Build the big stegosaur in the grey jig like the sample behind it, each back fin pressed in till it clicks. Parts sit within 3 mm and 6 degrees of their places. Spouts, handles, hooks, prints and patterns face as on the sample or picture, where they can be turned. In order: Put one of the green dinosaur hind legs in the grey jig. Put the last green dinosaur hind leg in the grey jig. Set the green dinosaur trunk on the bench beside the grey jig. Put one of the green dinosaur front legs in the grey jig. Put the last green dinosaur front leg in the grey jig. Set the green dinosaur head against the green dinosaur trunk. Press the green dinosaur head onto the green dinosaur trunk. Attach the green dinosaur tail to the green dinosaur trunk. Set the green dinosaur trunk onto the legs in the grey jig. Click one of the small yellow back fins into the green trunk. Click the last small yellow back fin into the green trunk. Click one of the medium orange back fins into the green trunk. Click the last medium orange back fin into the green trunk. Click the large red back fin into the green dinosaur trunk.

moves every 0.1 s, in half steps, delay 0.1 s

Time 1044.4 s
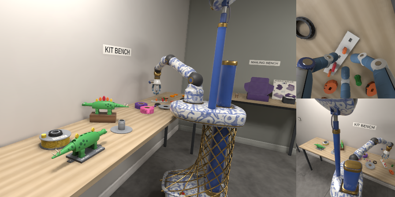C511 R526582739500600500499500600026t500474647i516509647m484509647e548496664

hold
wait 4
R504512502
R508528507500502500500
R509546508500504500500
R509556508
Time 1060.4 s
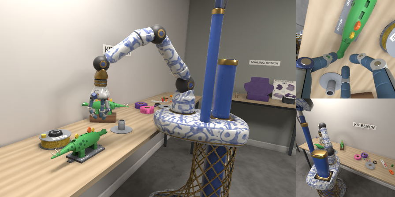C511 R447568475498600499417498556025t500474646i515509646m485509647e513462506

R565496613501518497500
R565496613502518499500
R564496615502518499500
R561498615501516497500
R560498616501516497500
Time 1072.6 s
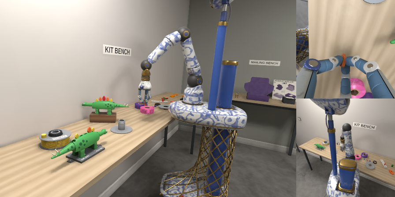C511 R496570564501600501428500569000t500486645i506503645m496502646e555454577

R459494373498482501500
R458496374498484501500
R458496374498484501500
R458496374497484499500
R459496376497484499500
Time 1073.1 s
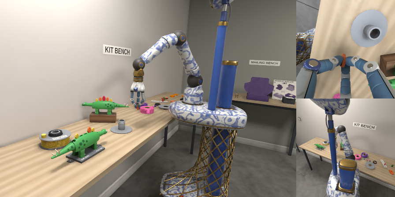C511 R484568527501600501417500555000t500486645i506503645m496502646e543466559

R461496380498484501500
R465496391498484501500
R471498418497488502500
R479498447497492502500
R490498475
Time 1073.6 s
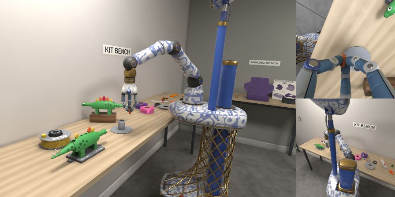C511 R475567500501600501410500544000t500486645i506503645m496502646e535481547

R496500493
hold
hold
hold
B501505500
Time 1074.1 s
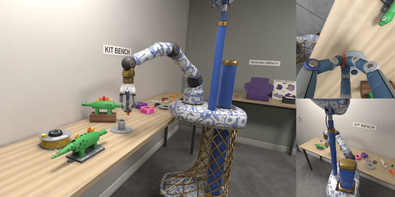C511 R474567498501600500410500544000t500486645i506503645m496502646e535481546

B503512500
B506521500
B508530500
B510538501
B512543501
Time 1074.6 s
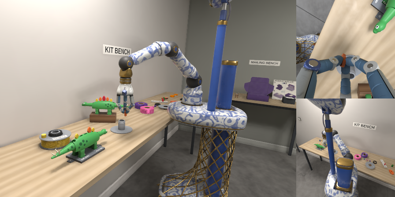C511 R470567489500600500410500544000t500486645i506503645m496502646e529481535

B514547501
B514551500
B514554500
B514554500
B515552501
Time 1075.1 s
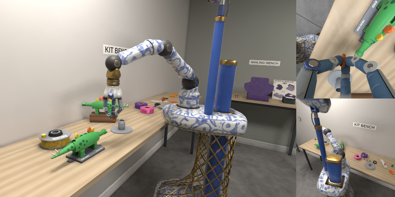C511 R459567466500600500410500543000t500486645i506503645m496502646e519481515

B514549501
B512544500
B510539500
B509532501
R501498502 B507525501
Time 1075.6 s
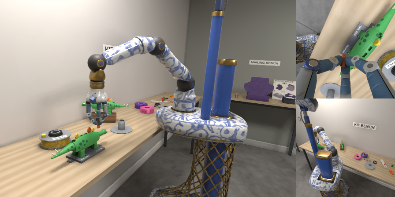C511 R447567443500600500410500543000t500486645i506503645m496502646e507481491

B504516500
hold
hold
hold
hold
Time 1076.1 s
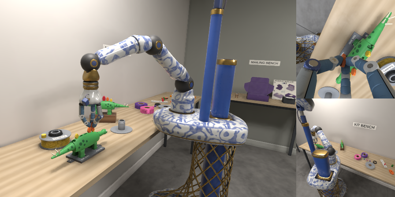C511 R444567436500600500410500543000t500486645i506503645m496502646e504481485

hold
hold
R490500506
R474502511501502502500
R455502519502502503500
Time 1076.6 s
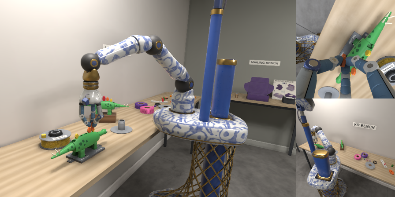C511 R442567437500600500410500543000t500486645i506503645m496502646e503483485

R444504523504502502500
R448514523504502502500
R461522516
R478526510
R491524505
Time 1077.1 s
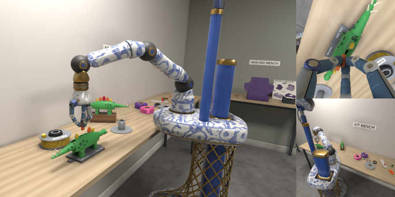C511 R430571442499600503411498545000t500486645i506503645m496502646e496491485

R498516501
hold
hold
hold
R500500500
R499504503
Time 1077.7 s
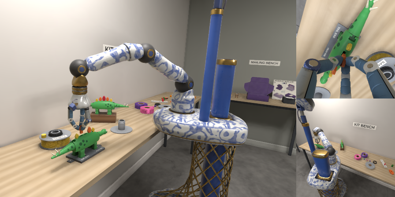C511 R430574442498600503411497545000t500486645i506503645m496502646e496491485

R498508504
R499510503
R500510500
R502508499
R500508500
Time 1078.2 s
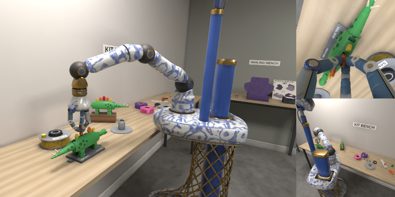C511 R429576443498600503411497545000t500486645i506503645m496502646e495492485

R501508502
R501510502
R500510500
R500510500
R500510500
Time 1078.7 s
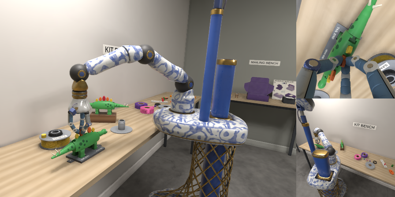C511 R429579443498600503411497545000t500486645i506503645m496502646e495493484

R500510500
R500512500
R500514500
Rm536479461
R500500500
hold
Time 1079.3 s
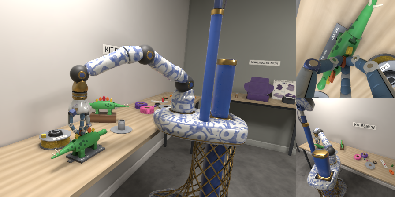C511 R429579443498600502411497545000t500486645i506503645m496502646e495493484

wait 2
R500502500
hold
Rt500503496i487493489m515491487
Rt500485498i509506501m491505500
Rt500488496i509506501
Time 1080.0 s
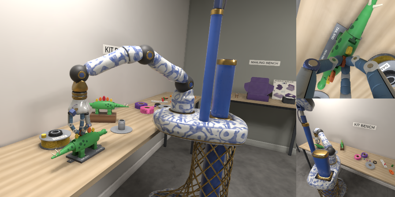C511 R429579443498600502411497545002t500484644i506502645m496502645e495493484

Rt500487497m490507502
Rt500495501m491506502
Rt500500504m495503501
Rt500502505m498501501
hold
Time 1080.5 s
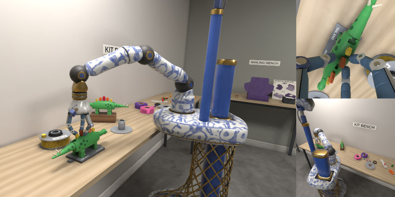C511 R429579443498600503411497545026t500473645i515508646m485509646e495494484

hold
hold
hold
R501480502
R502460503
R511454519500504500500
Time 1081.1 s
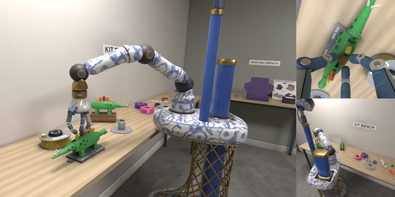C511 R429576443498600503411497545025t500473646i515508646m485509647e495493485

R521458541500506500500
R538466570500510500500
R551476597500514500500
R560488613499518498500
R562494616499518498500
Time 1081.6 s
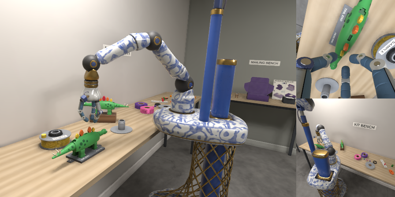C511 R440568463498600502416497554025t500473646i515508646m485509647e506471497

R562496619500518500500
R563496621502518499500
R563498621501518497500
R562498619501518497500
R560498620501518497500
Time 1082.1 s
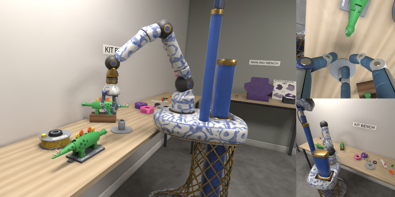C511 R455568491498600501425498566025t500473646i515508646m485509647e518458509

R559498623502518499500
R558498624502518499500
R555498623501518497500
R551498625501518497500
R548500627502518499500
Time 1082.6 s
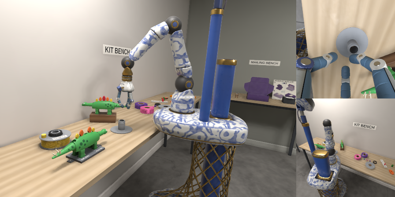C511 R471567523498600501436499577025t500473646i515508646m485509647e531451523

R546500628502518499500
R546500628502518499500
R544500629502518499500
R543500630502518499500
R543500630501518497500
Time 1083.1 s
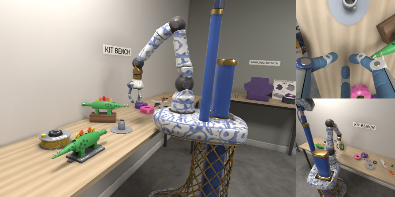C511 R484567557498600500450499587025t500473646i515508646m485509647e538449532

R543502630502518499500
R541504631502518499500
R539506632503518498500
R535508632503516498500
R533512633502516499500
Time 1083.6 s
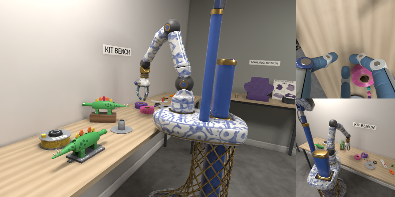C511 R495568590499600500465500594025t500473646i515508646m485509647e532451540

R531514634502518499500
R530518635502518499500e446544575
R530520635502516499500
R527522635502516499500
R527522635502518499500
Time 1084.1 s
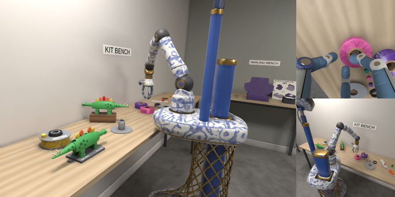C511 R504573628500600499481501598025t500473646i515508646m485509647e517464564

R525522636503516501500
R524524634503516501500
R525524631503516501500
R523524628503516501500
R522522619503514501500
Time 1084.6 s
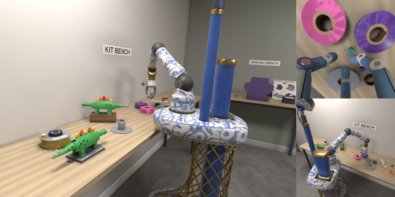C511 R510578660500600499495501600025t500473646i515508646m485509647e516480584

R517516589503510501500
R510512557503508501500
R503506529
hold
hold
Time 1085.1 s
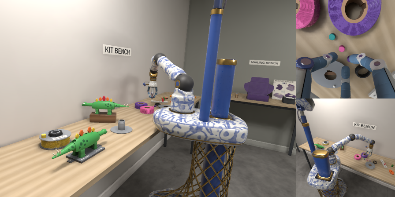C511 R513581677500600500503500600025t500473646i515508646m485509647e521497599

hold
hold
B499497500
B498491500
B496485500
B494479500
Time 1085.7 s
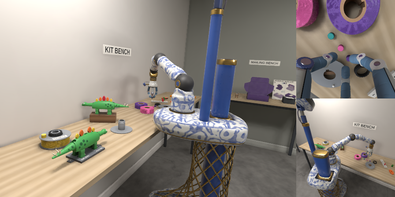C511 R514581678500600501503499600025t500473646i515508646m485509647e521497600

B493473500
B492468500
B491464499
B489461499
B489458500
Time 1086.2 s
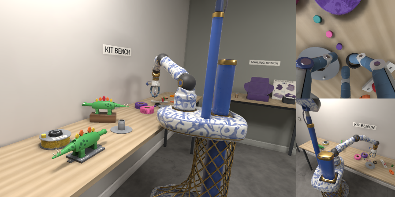C511 R522581694500600500503500600025t500473646i515508646m485509647e530497618

B488456500
B488456499
B488456499
B489456500
R500500500 B489458500
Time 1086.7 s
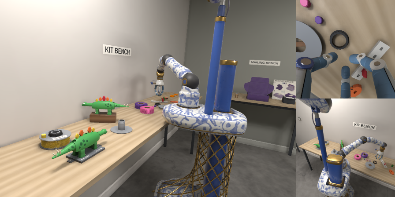C511 R532581714500600500503500600025t500473646i515508646m485509647e539497635

B490461500
B491464499
B492468500
B493474500
B494480500
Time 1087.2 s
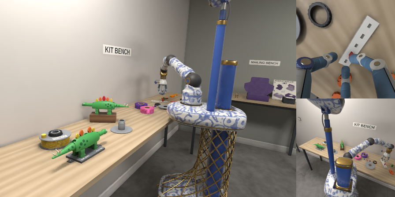C511 R542581733500600500503500600025t500473646i515508646m485509647e549497654

B496485499
B498491500
hold
hold
hold
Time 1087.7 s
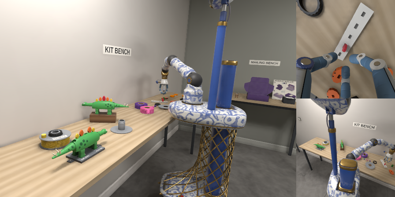C511 R545581739500600500503500600025t500473646i515508646m485509647e552497661

hold
R501514502
R501528502
R502548503500498500500
R503560505
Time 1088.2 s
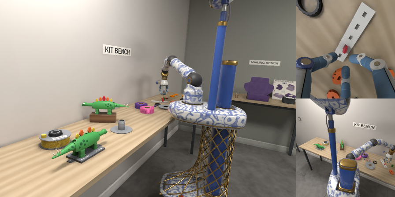C511 R545584739500600500503500600025t500473646i515508646m485509647e552498661

R502554503500498500500
R499542503
R500530500
R500524500500500500500
hold
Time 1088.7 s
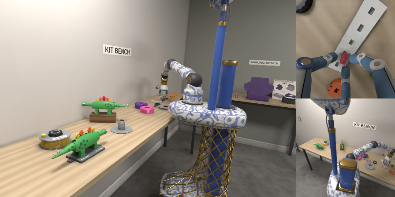C511 R545597740500600500502500600025t500473646i515508646m485509647e552505664

hold
R502500499
hold
hold
hold
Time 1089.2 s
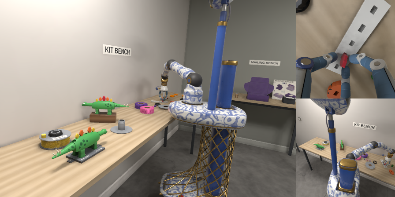C511 R545598740500600500502500600025t500473646i515508646m485509647e552506664

Rt500504500i496498500m505497499
hold
Rt500504500i496498500
Rt500504500i496497500m504498500
Rt500504500i496498500m504498500
Rt500504500i496497500
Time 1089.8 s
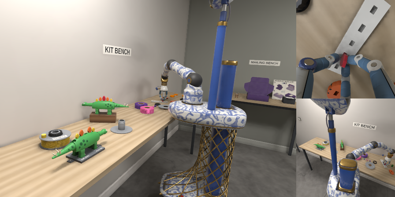C511 R545598740500600500502500600013t500479646i510505647m491506647e552506664

Rt500504500i495497500m504497500
Rt500504500i495497500m504498500
Rt500504500m504498500
Rt500505498i492496495m507496496
Rt500517490i477487481m523487482
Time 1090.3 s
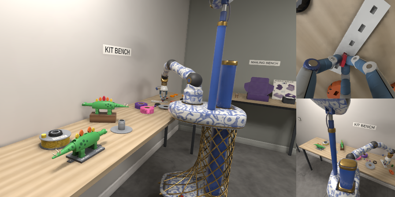C511 R545598740500600500502500600005t500483647i506503648m493504647e552506664

Rt500528481i465480464m534481465
Rt500531478i463479459m537480460
Rm536480461
R500496500t500529480i463480461m536480462
R500478500
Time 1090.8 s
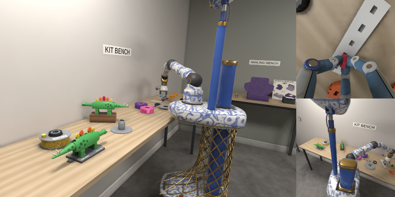C511 R545598740500600500502500600000t500486645i505502646m495502645e552506664

R499456498
R497434490500498500500
R493420476500496500500
R484426444500492500500
R473442414499490498500
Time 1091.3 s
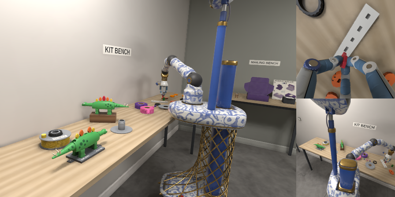C511 R544582734500600501499499600000t500486645i505502646m495502645e550492657

R468462392499486498500
R465480379499484498500
R465490370497484499500
R462492370497482499500
R462492370497482499500e494444413
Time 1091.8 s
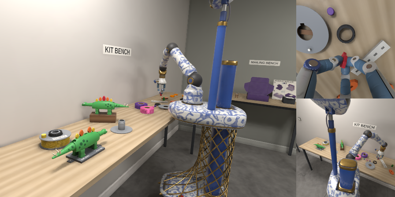C511 R534576703500600501484499599000t500486645i505502646m495502645e547470634

R462494370499482498500
R464494369499484498500
R464494369497484499500
R462492370497482499500
R462492370497482499500
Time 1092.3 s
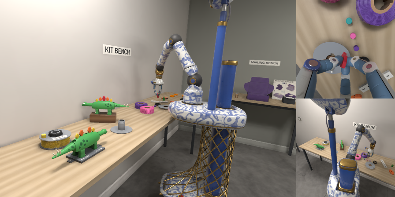C511 R525575671500600501471499596000t500486645i505502646m495502645e548460616

R463494371497482499500
R463494371497482499500
R463494371497484499500
R463494371499484498500
R462494370499482498500
